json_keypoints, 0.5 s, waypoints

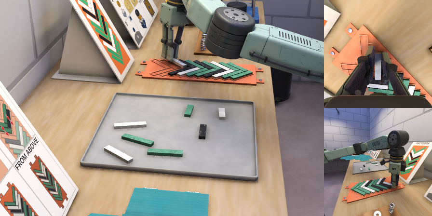R 747 -294 35, 10 7 -99, -69 -71 -12, 14. Base. Camera 564 1111 586, 13 -88 -46, -99 -15 1
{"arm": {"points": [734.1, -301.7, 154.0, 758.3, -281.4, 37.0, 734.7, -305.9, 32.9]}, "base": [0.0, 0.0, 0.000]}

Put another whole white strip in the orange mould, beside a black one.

{"arm": {"points": [740.1, -297.0, 147.5, 751.3, -286.4, 28.1, 737.1, -301.1, 27.2]}}
